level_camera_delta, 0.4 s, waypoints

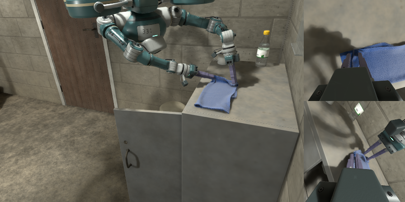R 291 498 1120, 94 34 9, 31 -70 -65, 4. L 399 501 1059, 19 95 -24, -49 -12 -86, 24. Camera 1435, -3 49 87, 100 7 0

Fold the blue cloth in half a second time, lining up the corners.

R500500500500500500496 L501491501500500500516
